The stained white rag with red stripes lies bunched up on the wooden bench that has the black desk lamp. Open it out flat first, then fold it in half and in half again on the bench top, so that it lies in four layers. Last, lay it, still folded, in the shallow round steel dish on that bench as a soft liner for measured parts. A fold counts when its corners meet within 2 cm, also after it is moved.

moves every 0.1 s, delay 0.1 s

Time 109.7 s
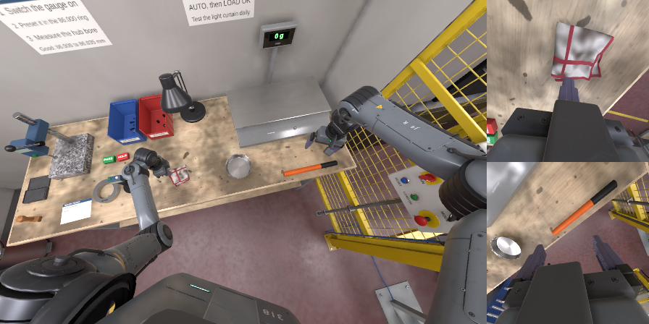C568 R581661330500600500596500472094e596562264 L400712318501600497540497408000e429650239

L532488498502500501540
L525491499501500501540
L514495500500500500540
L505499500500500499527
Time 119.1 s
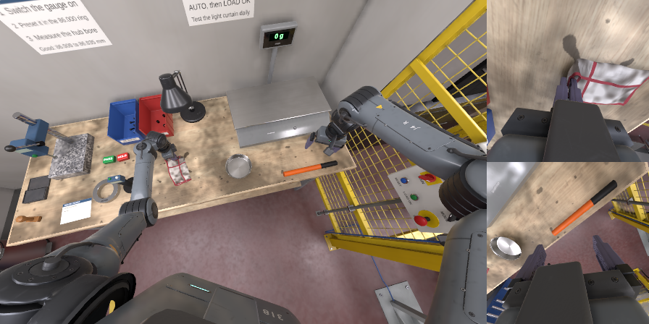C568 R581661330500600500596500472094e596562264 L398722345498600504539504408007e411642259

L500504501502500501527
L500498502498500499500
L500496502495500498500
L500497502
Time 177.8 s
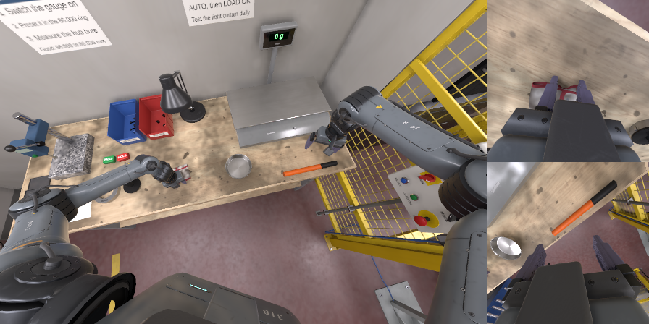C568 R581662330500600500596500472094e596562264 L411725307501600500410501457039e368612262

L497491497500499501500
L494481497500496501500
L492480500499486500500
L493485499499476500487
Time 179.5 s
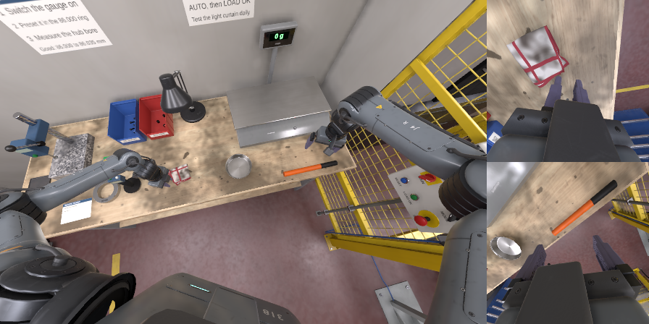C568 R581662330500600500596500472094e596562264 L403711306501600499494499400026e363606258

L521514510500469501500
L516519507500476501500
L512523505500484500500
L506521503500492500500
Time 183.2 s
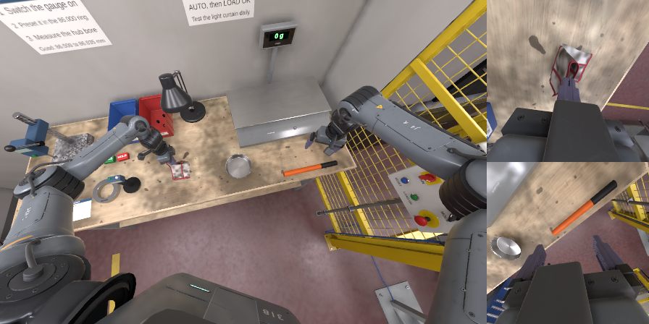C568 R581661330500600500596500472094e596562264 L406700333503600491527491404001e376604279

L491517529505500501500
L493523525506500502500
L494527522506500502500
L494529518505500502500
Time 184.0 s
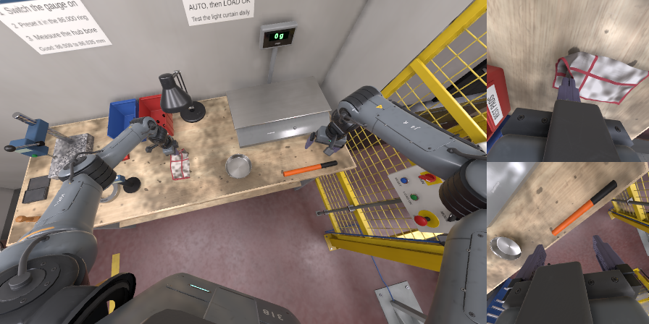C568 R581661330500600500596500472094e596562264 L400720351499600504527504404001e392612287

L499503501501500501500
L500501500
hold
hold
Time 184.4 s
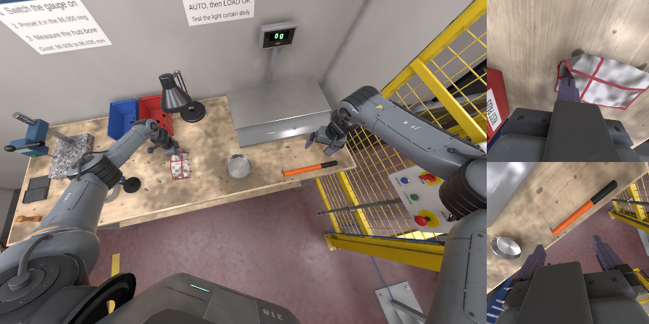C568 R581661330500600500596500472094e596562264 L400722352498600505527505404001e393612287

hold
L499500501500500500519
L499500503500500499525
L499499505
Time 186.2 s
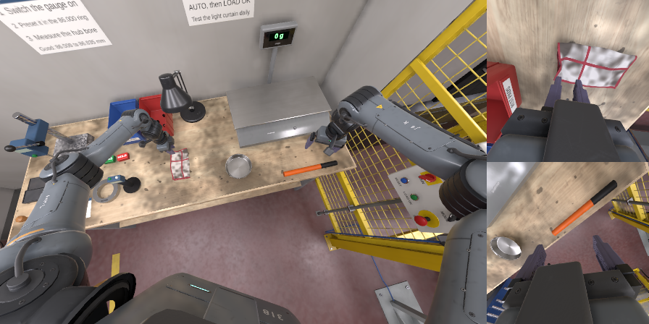C568 R581661330500600500596500472094e596562264 L399705349500600501516501401030e382605285

hold
hold
hold
hold
hold
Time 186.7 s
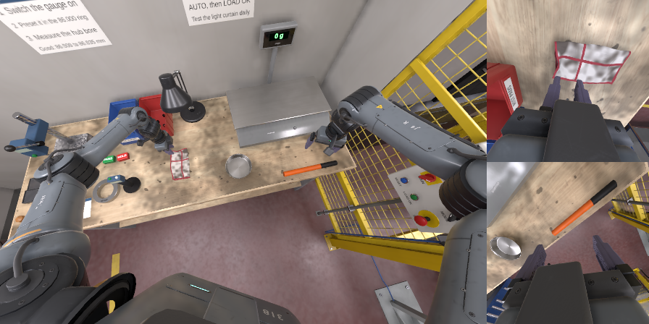C568 R581661330500600500596500472094e596562264 L399704349500600500515500401030e382604285

L505505487500500500497
L510510472
L511513464
L512513464501500500500
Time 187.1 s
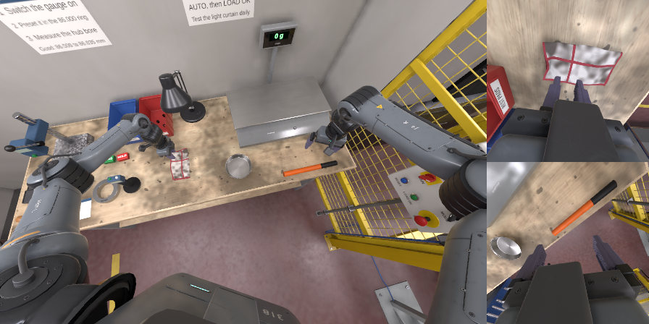C568 R581661330500600500596500472094e596562264 L402707339500600500515500401027e376606279

L512513464
L512514463501500500500
L512514465
L512516467
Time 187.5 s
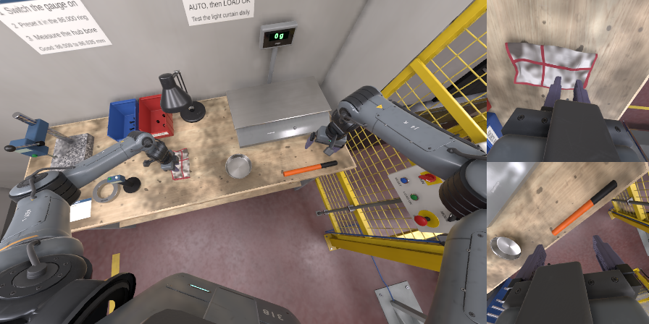C568 R581661330500600500596500472094e596562264 L408713323500600502515502401027e370606270

L508520475
L505523484501500500500
L503521492
L501516498
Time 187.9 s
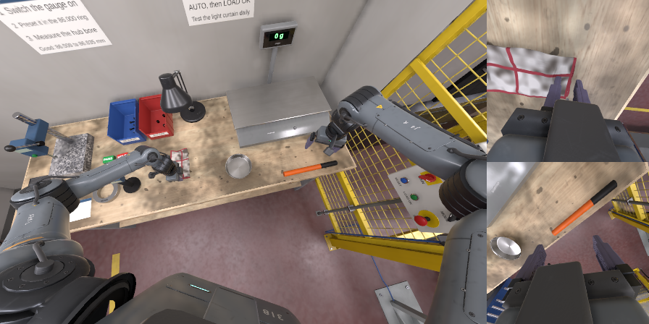C568 R581661330500600500596500472094e596562264 L411723315500600502515502401027e371610267

L500509500
L500503500
L500502500500500500495
hold
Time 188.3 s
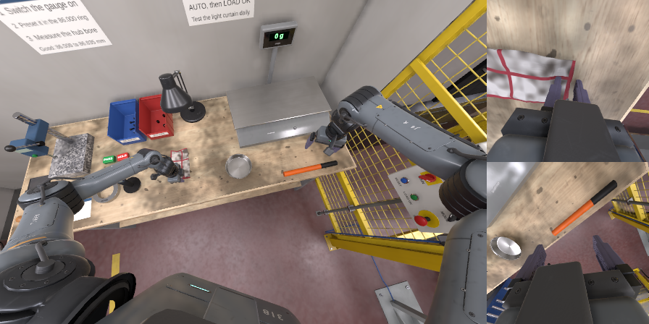C568 R581661330500600500596500472094e596562264 L411725315500600503515503401027e371611267

hold
hold
L500502499499500500495
L500502500
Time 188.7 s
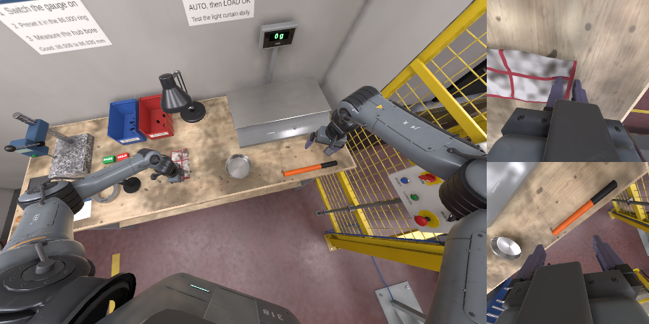C568 R581661330500600500596500472094e596562264 L411725315500600503515503401017e372611267

L500502501500500500495
L499502502
L499502501500500500494
L499502502501500500494
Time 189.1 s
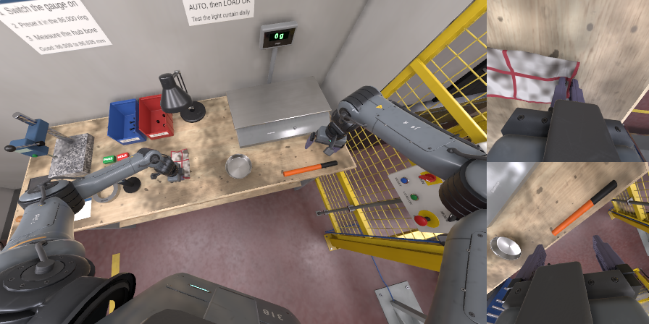C568 R581661330500600500596500472094e596562264 L410725316500600503515503401006e372611267

L500502502
L499502503501500501500
L499501503
L500501501501500500500
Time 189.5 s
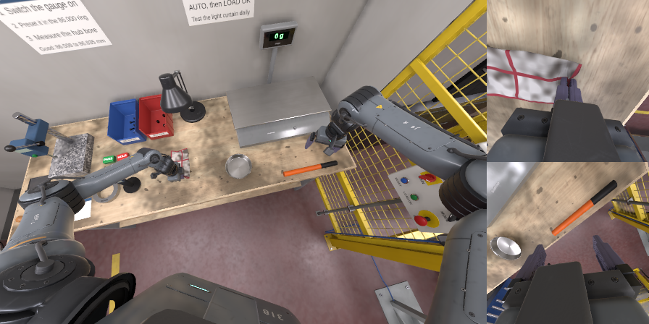C568 R581661330500600500596500472094e596562264 L410725317499600505515505401006e372611267

hold
hold
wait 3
L500494498497500500500
L500486496495500500500
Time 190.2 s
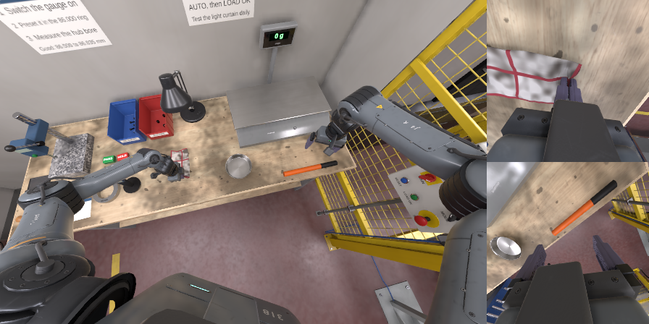C568 R581661330500600500596500472094e596562264 L410724317500600505515505401006e371611268

L500481495497500499500
L500481492498500499500
L500484490
L501487492
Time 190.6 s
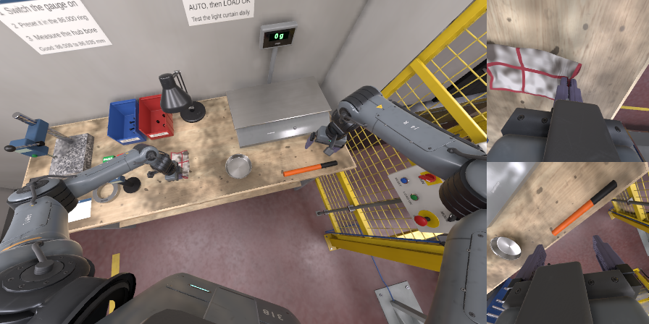C568 R581661330500600500596500472094e596562264 L410717314500600500515500401006e368606267

L500493495
L500498498
hold
hold
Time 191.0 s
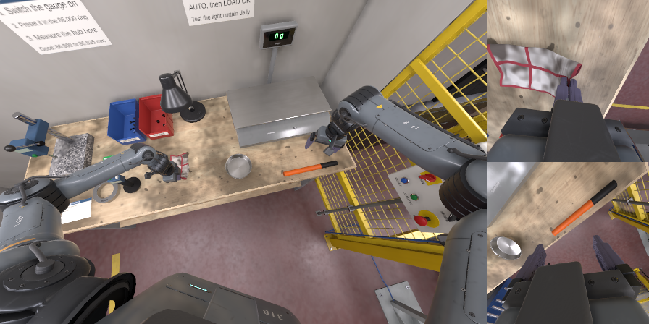C568 R581661330500600500596500472094e596562264 L410714312500600500515500401006e367605266

hold
L499489506498500500500
L497478512496500500500
L495473518496500499500
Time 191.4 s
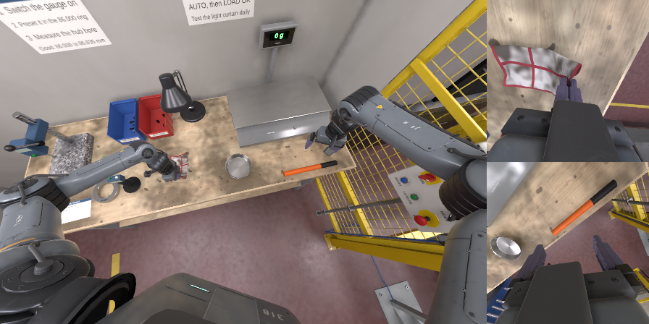C568 R581661330500600500596500472094e596562264 L410709315500600497515497401006e367604268

L495476519495499499500
L495482523493497499500
L495488527492495499500e520499527
L494496529492496499500e525496532
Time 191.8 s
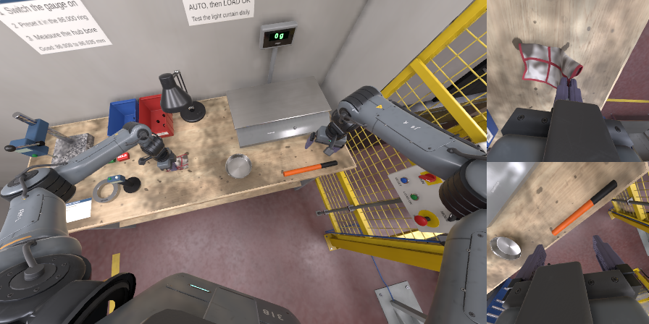C568 R581661330500600500596500472094e596562264 L408701325503599487519487403006e373603276

L493503530493498499500e530495533
L495507526494499499490e533498530
L495507521496500499500
L496505511498500500500
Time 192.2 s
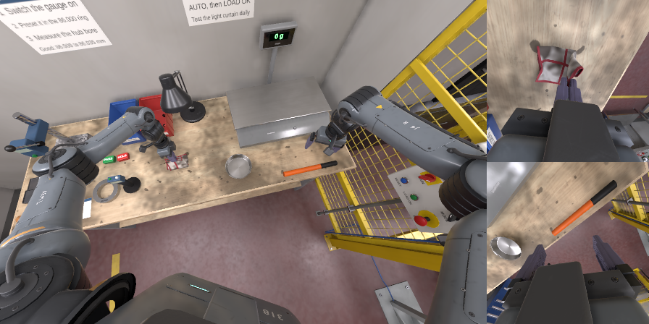C568 R581661330500600500596500472094e595562264 L405703336505597478520477405006e386602289

hold
hold
hold
hold
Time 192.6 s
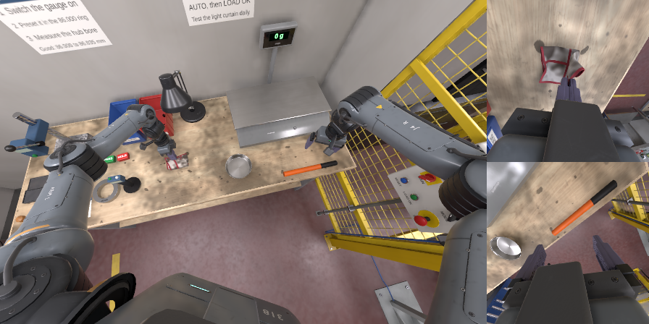C568 R581662330500600500596500472094e596562264 L405704337505597478520477405004e388602290

hold
L499508507505500501500
L497515515510500502500
L496519516508500502500
L497519515505500501500
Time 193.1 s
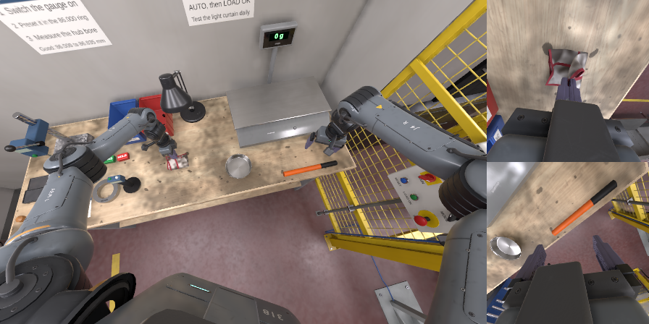C568 R581662330500600500596500472094e596562264 L403709342503599487521487403004e388604289

L499521514
L498521511
L498519508
L499516506
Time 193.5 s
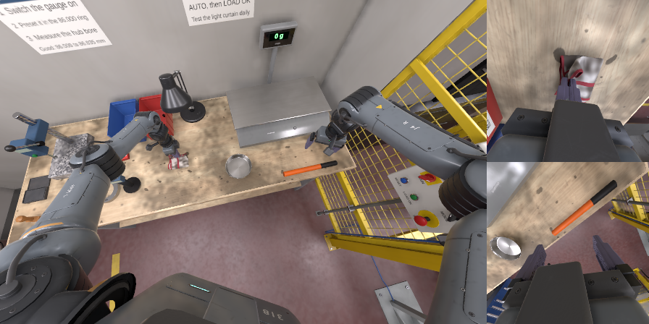C568 R581662330500600500596500472094e595562264 L403718347503599489521489403004e400608294

L499510503
L500503501
hold
hold
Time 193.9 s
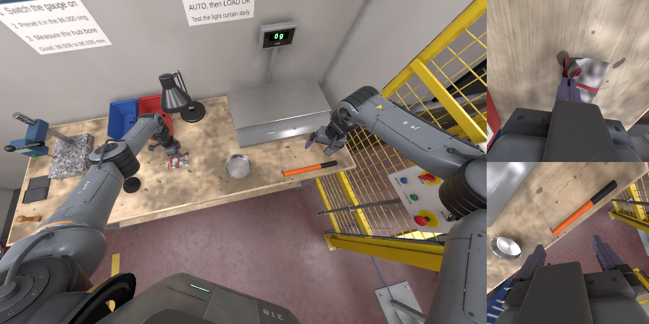C568 R581662330500600500596500472094e595562264 L403721348502599489521489403004e406610295

hold
L500500501500500500516
L499500502500500500522
L500499503
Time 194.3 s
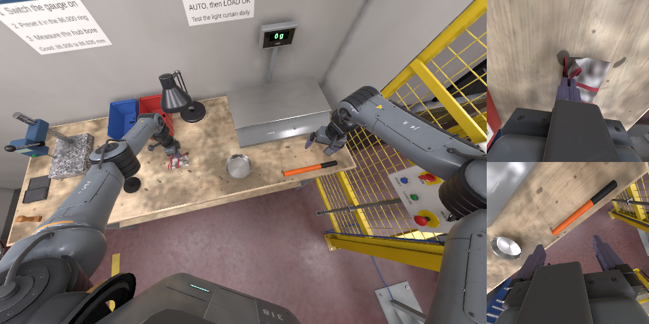C568 R581662330500600500596500472094e596562264 L402721348503599489521489403010e408610296

L500499504
Le507500502
hold
hold
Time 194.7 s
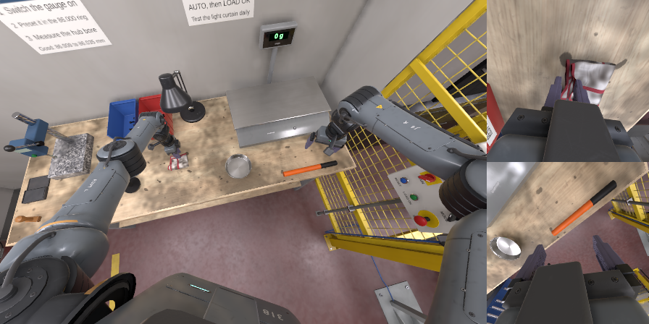C568 R581661330500600500596500472094e595562264 L402720349503599489521489403026e410609297

hold
hold
hold
hold
L501491498
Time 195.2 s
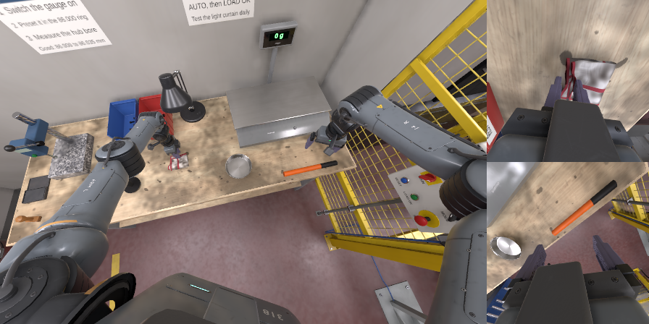C568 R581661330500600500596500472094e596562264 L402720349503599489521489403026e410609297

L502479498501500500500
L500476495503500501500e451493481
L506481489504500501500
L508484485505500501520
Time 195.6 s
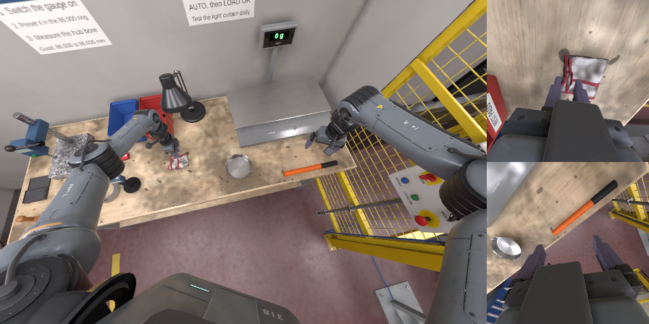C568 R581661330500600500596500472094e596562264 L404712347501600492521492403026e390606289

L508485485505500501500
L509487485505500500500
L507492489
hold
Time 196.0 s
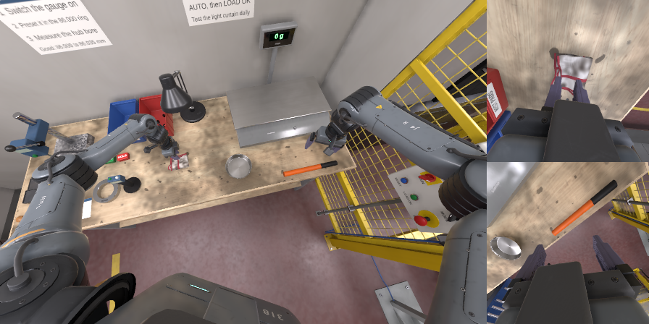C568 R581662330500600500596500472094e596562264 L407706341500600500521500402038e378604281

L501499500500500500500
hold
hold
hold
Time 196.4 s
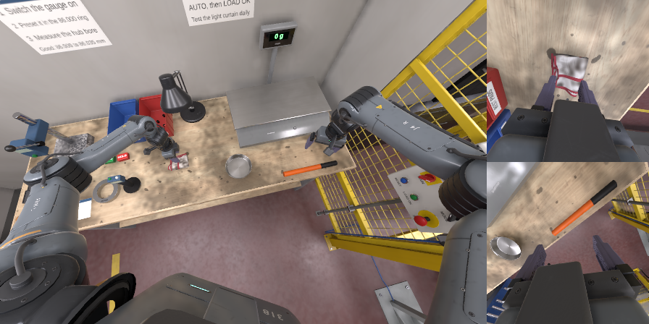C568 R581662330500600500596500472094e596562264 L407706340500600500521500402046e378604281

hold
L494505494500500500460
L488510488500501500460
L485512484500502500460
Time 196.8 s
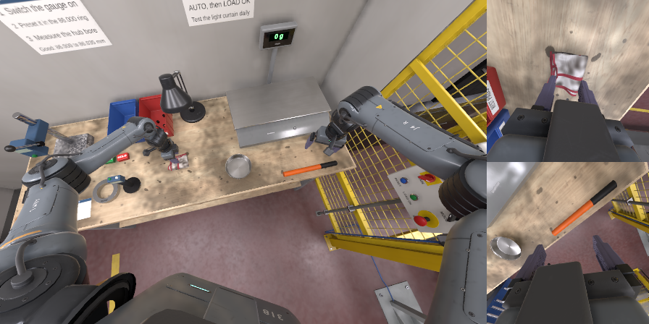C568 R581662330500600500596500472094e595562264 L404708337500600500520500402046e376604279

L486512484
L487515486500501500460
L490517489
L494516493
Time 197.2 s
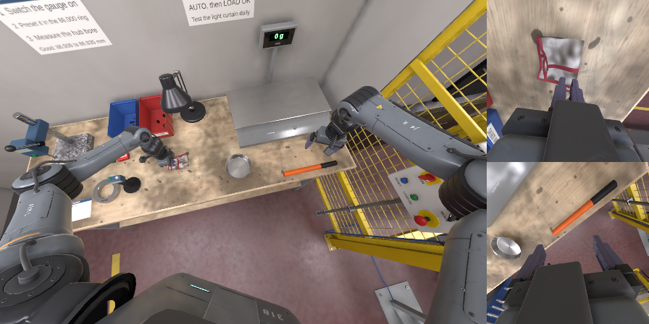C568 R581662330500600500596500472094e596562264 L399715331500600500519500402002e373605276

L498513498
L500510501
L500508502
L500506502
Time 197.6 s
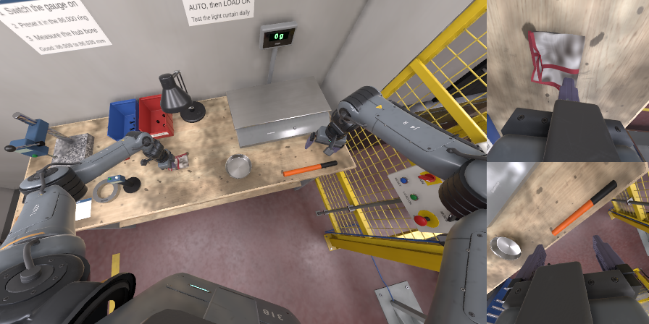C568 R581662330500600500596500472094e595562264 L398720331500600500519500402000e375607276

L500505504
L499505505
L499504506
L499503506
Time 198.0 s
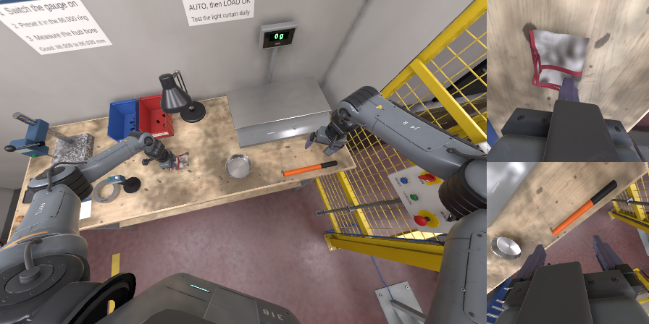C568 R581662330500600500596500472094e595562264 L398722333500600500519500402000e378609277

L499503505
L499502503
hold
hold
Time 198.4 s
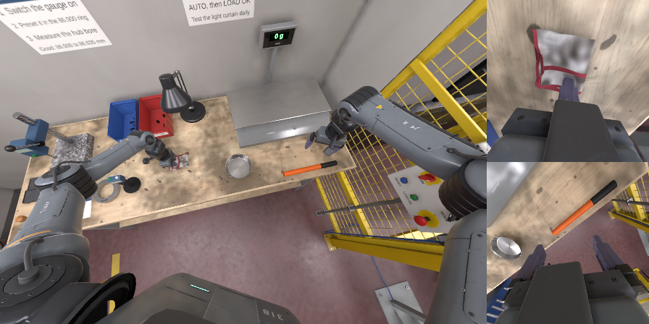C568 R581662330500600500596500472094e595562264 L398723334500600500519500402000e379609278

hold
L498502501497500499500
L497504502494500499500
L499504502495500499500
L500504500496500499510
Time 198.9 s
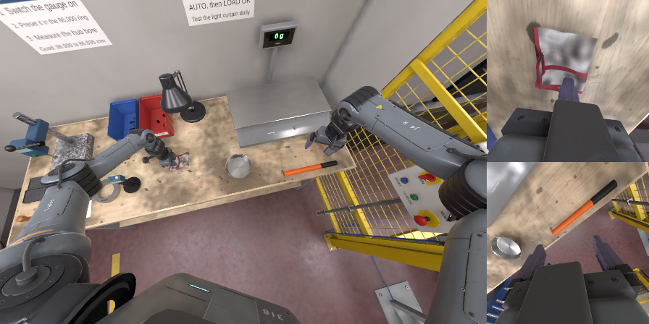C568 R581662330500600500596500472094e596562264 L397724335501600494519494402000e384611282

L499504498497500500509
L500503499499500500516
L500503497501500500500
L500503496502500501524
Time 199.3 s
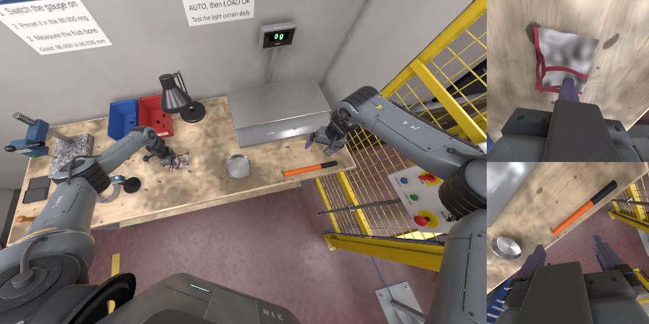C568 R581662330500600500596500472094e595562264 L397724335502600492518491402002e385611282

L501503495503500501500
L501503494503500500500
L501503494502500500500
L500503495501500500500
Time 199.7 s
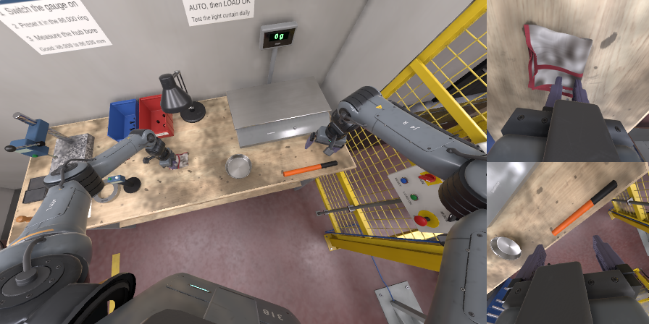C568 R581662330500600500596500472094e596562264 L397724334501600496519496402024e381610279

L501503494501500500500
L501503494502500500500
L500503496502500500500
L500503497502500500500
